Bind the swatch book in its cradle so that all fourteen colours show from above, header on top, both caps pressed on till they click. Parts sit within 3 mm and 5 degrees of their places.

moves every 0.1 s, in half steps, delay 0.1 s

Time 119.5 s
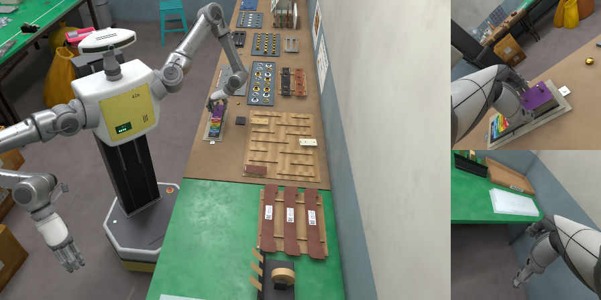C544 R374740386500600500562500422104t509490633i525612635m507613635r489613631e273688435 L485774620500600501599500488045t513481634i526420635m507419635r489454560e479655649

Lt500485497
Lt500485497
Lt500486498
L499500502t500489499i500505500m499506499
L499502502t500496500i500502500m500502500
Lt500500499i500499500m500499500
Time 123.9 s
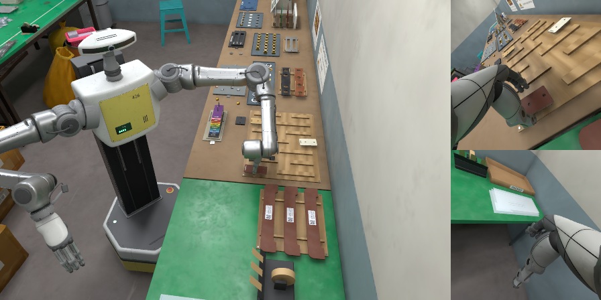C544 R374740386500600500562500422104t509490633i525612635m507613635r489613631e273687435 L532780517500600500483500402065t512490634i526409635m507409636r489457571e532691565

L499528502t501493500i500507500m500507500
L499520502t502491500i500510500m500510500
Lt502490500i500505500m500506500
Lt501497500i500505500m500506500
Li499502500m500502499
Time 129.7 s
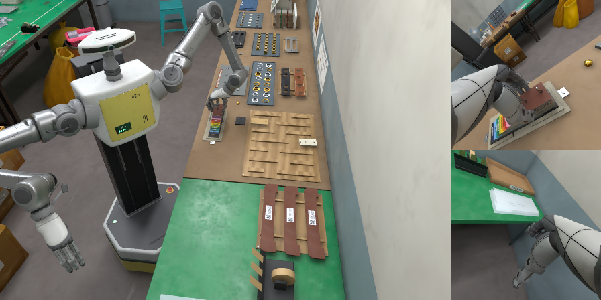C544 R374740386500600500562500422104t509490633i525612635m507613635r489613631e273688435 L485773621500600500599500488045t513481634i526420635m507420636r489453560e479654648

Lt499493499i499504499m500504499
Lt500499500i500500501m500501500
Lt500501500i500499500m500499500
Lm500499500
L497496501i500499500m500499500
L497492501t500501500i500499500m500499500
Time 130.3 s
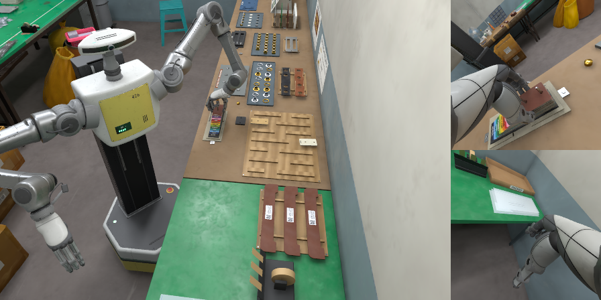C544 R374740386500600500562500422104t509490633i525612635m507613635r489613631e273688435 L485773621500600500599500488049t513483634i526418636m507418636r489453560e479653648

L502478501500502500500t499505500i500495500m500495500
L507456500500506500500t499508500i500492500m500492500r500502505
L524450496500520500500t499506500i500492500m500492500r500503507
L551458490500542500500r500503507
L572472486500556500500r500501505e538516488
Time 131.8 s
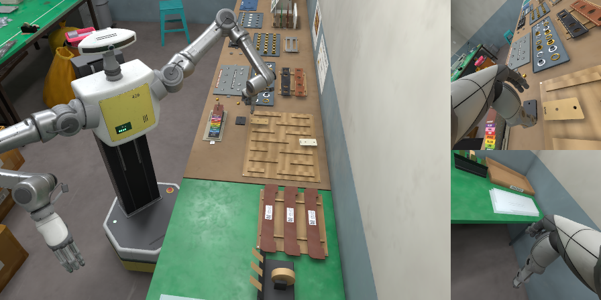C544 R374740386500600500562500422104t509490633i525612635m507613635r489613631e273688435 L532764611499600500519500402066t512491634i526408636m507408636r489456571e497660639

L560560488499548497500
L540566492499534497500
L519556496501518498500
L506536499
L500518500
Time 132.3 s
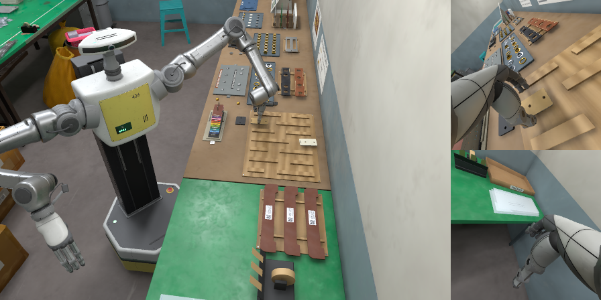C544 R374740386500600500562500422104t509490633i525612635m507613635r489613631e273687435 L543779609499600500488500401066t512490634i526408636m507408636r489456571e507667632

L499506502498502499500
hold
hold
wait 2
L497496501
hold
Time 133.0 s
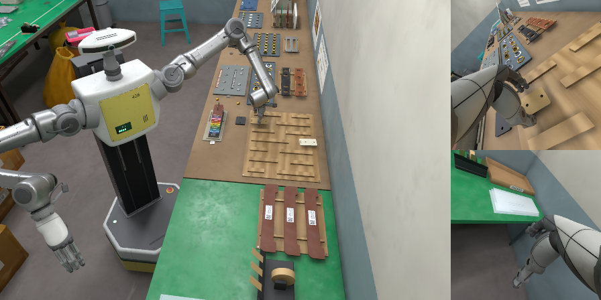C544 R374740386500600500562500422104t509490633i525612635m507613635r489613631e273688435 L543780609500600500487500401066t512490634i526408636m507408636r489456571e507668632

hold
hold
L497514501500498500500t501497500i500503500m500504500
L497526501t501493500i500506500m500507500
L497520501t502490500i500509500m500510499
Lt502490500m500506499
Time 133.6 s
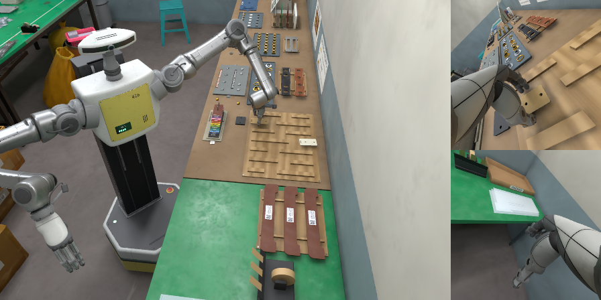C544 R374740386500600500562500422104t509490633i525612635m507613635r489613631e273688435 L543783608500600500488500401056t513486634i526413636m507414636r489456571e509669630

Lt501497500i500505500m500506500
Li499502500m500502500
L500498500t500494499i499504499m500504499r500500499
Lt501487498i499505499m500505498r500500497
L500494500t501486498i500506499m500506498
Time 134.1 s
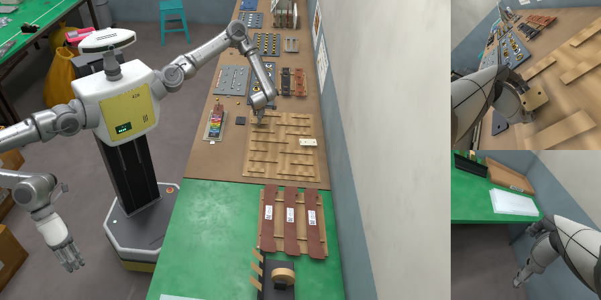C544 R374740386500600500562500422104t509490633i525612635m507613635r489613631e273687435 L543784608500600500488500401047t513482634i525419635m507419635r489456570e509670630

L497486501t501485498i500508499m500508498r500500497
L496462502500498500500t501485498r500500497
L493438503500494500500t501485498r500500497
L474414507500480500500t501485497i499507499r500500497
L453404511500466500500t501485497r500499497e448468538
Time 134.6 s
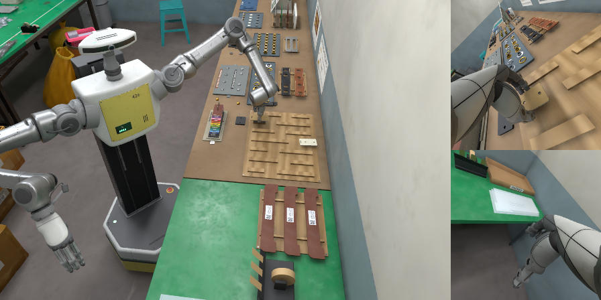C544 R374740386500600500562500422104t509490633i525612635m507613635r489613631e273687435 L542774609500600500491500400045t513481634i526419635m507419635r489456565e503663635

L434424515500452500500t501485497r500499497
L425452519500442500500t501485498r500499497
L421470521501438503500t501485498r500499498
L421482521501438503500t501485498
L421490521499438502500t501485498r499498499
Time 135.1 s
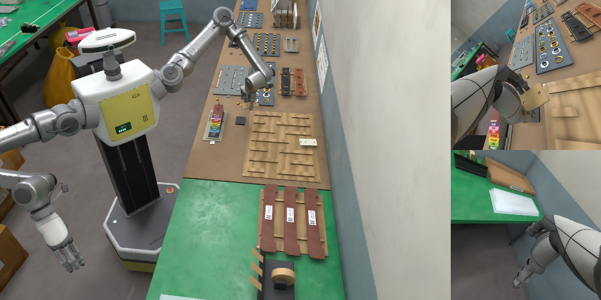C544 R374740386500600500562500422104t509490633i525612635m507613635r489613631e273688435 L524758613501600500539500408045t513481634i526419635m507419635r489455561e491657642

L419492520499436502500t501485498
L419494520499436502500t501485497e456486522
L418498522499436502500t501485497e449484522
L419502520499438502500t501485497e447482521
L421504521499438502500t500485498e442482521
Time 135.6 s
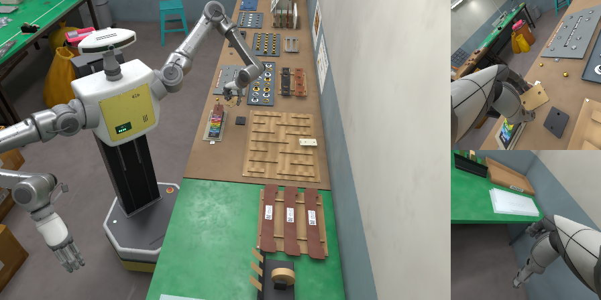C544 R374740386500600500562500422104t509490633i525612635m507613635r489613631e273688435 L503757618501600500583499444045t513481634i526419635m507419635r488453560e478652648

L426510520499442502500t500485498
L435514518499450502500t500485498
L452518513499464502500t500485497
L471522508500478500500t500485497
L487518506500488500500t500485497
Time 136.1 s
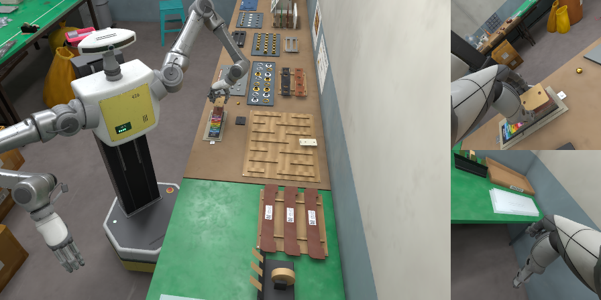C544 R374740386500600500562500422104t509490633i525612635m507613635r489613631e273688435 L487761622500600500599500485045t513481634i526419635m507419635r488453560e469649651

Lt500485498
L497500501t500485498
Lt500485498
Lt500485497
Lt500485497
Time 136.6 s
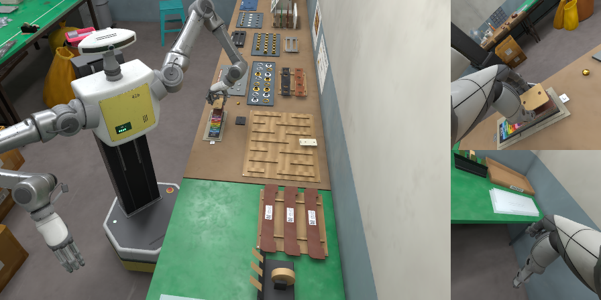C544 R374740386500600500562500422104t509490633i525612635m507613635r489613631e273688435 L486763623500600500599500488045t513481634i526419635m507419635r488453560e469649651

L499502502t500485497
L497508501t500485498
L497516501t500485498
L498516499t500485498
L497514501t500485497
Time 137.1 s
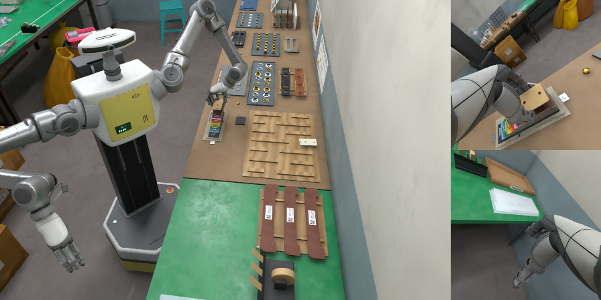C544 R374740386500600500562500422104t509490633i525612635m507613635r489613631e273688435 L485765622500600500599500488045t513481634i526419635m507419635r488453560e471650650

L499514502t500485497
L499516502t500485497
L499520502t500485497e513514501
L499524502t500485498
L499518502t500485498
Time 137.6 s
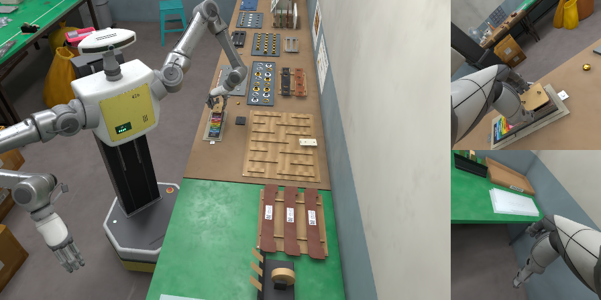C544 R374740386500600500562500422104t509490633i525612635m507613635r489613631e273688435 L485771622500600500599500488045t513481634i526419635m507419635r488453560e475653650

L497510501t500485498
Lt500485497
Lt500485497
L499500502t500485497
Lt500485498
Lt500485498
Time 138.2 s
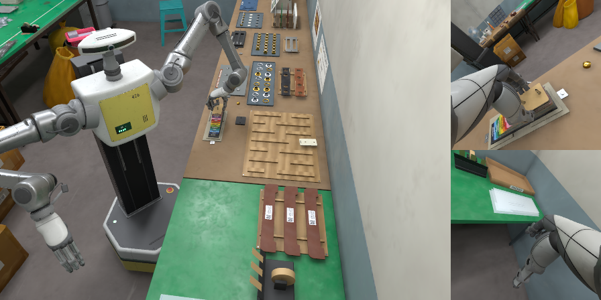C544 R374740386500600500562500422104t509490633i525612635m507613635r489613631e273688435 L485772622500600500599500488045t513481634i526419635m507419635r488453560e477654650

Lt500485498
Lt500493499i500503499m500504499
L499502502t500500499i500500501m500501500
Lt500501500i500499500m500499500
L499498502
L499494502t500500501i500499499m500499500
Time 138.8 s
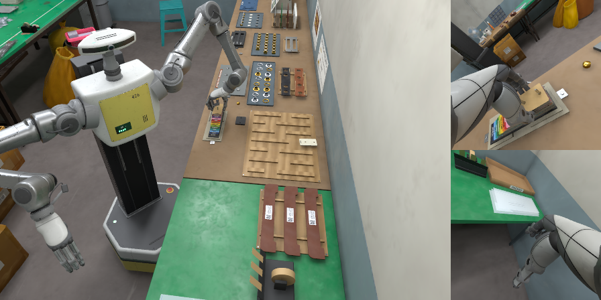C544 R374740386500600500562500422104t509490633i525612635m507613635r489613631e273688435 L485772622500600500599500488049t513483634i526418636m507418635r488453560e477654650

L499492502t500501500i500498500m500499500
L499476502t499504500i500495500m500495500
L499450502t499507499i500492500m500492500r500502505
L525444487500510500500t499506500i500493500m500492500r500501505
L570460463502528501500r501501506e540514489
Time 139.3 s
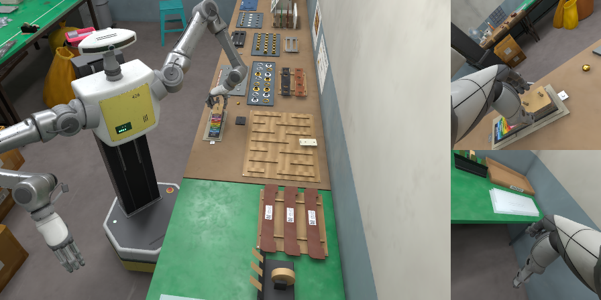C544 R374740386500600500562500422104t509490633i525612635m507613635r489613631e273688435 L486767622500600500599500488058t512487634i526413635m507413635r488454561e472651650

L606480443503540502500t500501500r501501505e586536476
L623492435503546499500r500501505e603544463
L625498436504548498500r500502504e604546454
L622498437502548497500r500501502
L620498436502546497500
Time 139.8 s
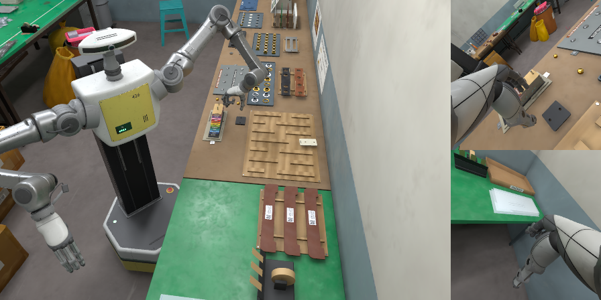C544 R374740386500600500562500422104t509490633i525612635m507613635r489613631e273688435 L515761607500600502587501451065t512490634i526409635m507408635r489456571e496661640

L620500436502546497500
L621502434502548497500
L621502434503548495500
L621504434501548494500
L620506436501548494500
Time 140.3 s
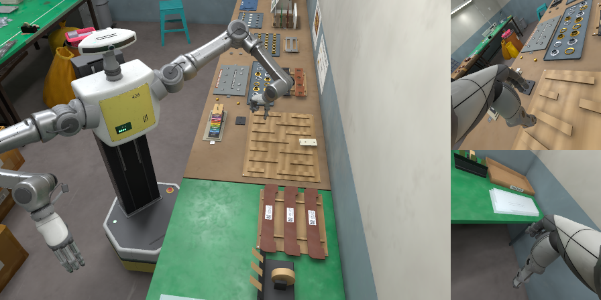C544 R374740386500600500562500422104t509490633i525612635m507613635r489613631e273687435 L548761590503600503559501419065t512490634i526409635m507408635r489457571e516672622

L619508438501546494500
L620510436501546494500e547530414
L620516436501548494500
L620522436500548493500
L606536443499544494500
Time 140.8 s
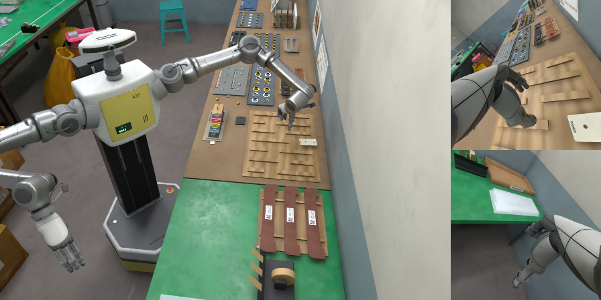C544 R374740386500600500562500422104t509490633i525612635m507613635r489613631e273687435 L577764575505600502524500403065t512490634i526409635m507408635r489457571e526680604

L591552453501536494500
L563558466501526494500
L532554482500514496500
L510538495498506496500
L503518499
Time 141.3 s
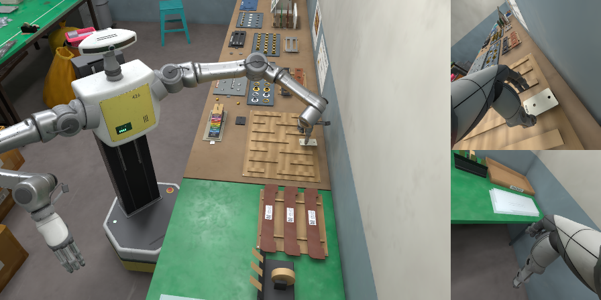C544 R374740386500600500562500422104t509490633i525612635m507613635r489613631e273687435 L598777564507600500497500400065t512490634i526409635m507408635r489457571e532691587

L500504500499502497500
hold
hold
hold
hold
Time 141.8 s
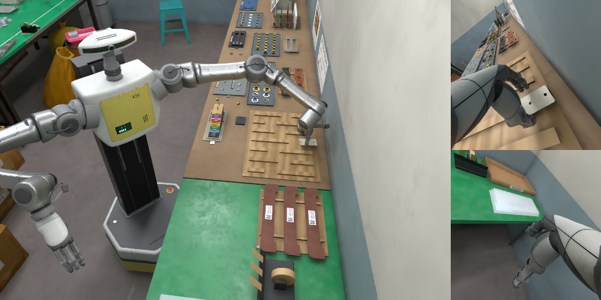C544 R374740386500600500562500422104t509490633i525612635m507613635r489613631e273687435 L598780564508600500495500400065t512490634i526409635m507408635r489457571e532693587

L500512500t501496500i500504500m499503500
L500524500t501493500i500507500m499507500
L500518500t502490500i500510500m500510500
Lt501491500i500505500m500510500
L497498501t500497500i500505500m500505500
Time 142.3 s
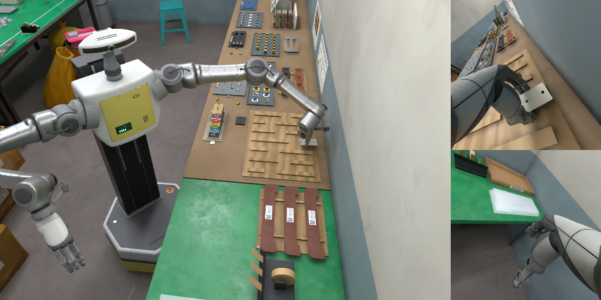C544 R374740386500600500562500422104t509490633i525612635m507613635r489613631e273687435 L599784563508600500495500400048t513481634i526417635m507418635r489457571e532695585

Lt499500500i499502500m500501500
Lt500494499i499504499m500502499r500500499
Lt501487498i499505499m500505498r500500497
L497492501t501485498i500506499m500506498r500500497
L497484501t501485498i500508499m500507499r500500497
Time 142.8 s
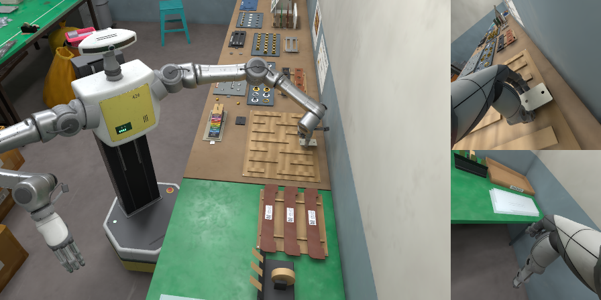C544 R374740386500600500562500422104t509490633i525612635m507613635r489613631e273687435 L598783563508600500495500400046t513481634i526419635m507419635r489456568e532695585

L495460504500498500500t501486498r500500497
L487436506500496500500t501486498r500500497
L460416520500486500500t501486498r500499497
L429412534500474500500t501486498r500499497
L404428548500464500500t501486498r500499497
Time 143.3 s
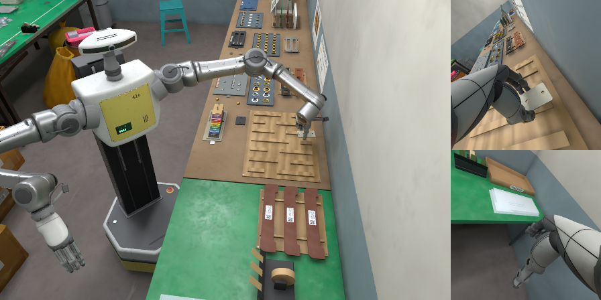C544 R374740386500600500562500422104t509490633i525612635m507613635r489613631e273687435 L590767567509600500506500400045t513481634i526419635m507419635r489456564e529684596

L390452556499458502500t501485498r500499497
L383470559501456503500t501485498
L382480561500454504500t501485498r500499499
L379486561500452504500t501486497r500499499
L378488560501452503500t501486497
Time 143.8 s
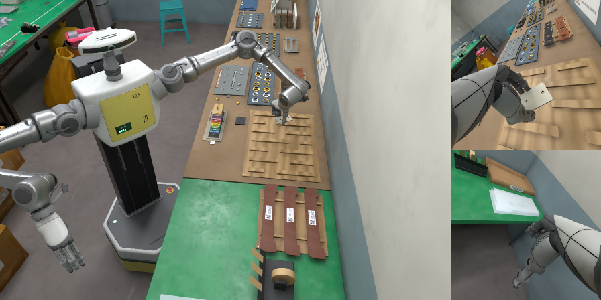C544 R374740386500600500562500422104t509490633i525612635m507613635r489613631e273687435 L560758583509600504544499410045t513481634i526419635m507419636r489454560e519674617

L378492560501454503500t501486497
L378494560500454504500t501486498
L379496561500452504500t501486498
L379498561498452503500t501486498e430464563
L378500563498452503500t501485498e424466561
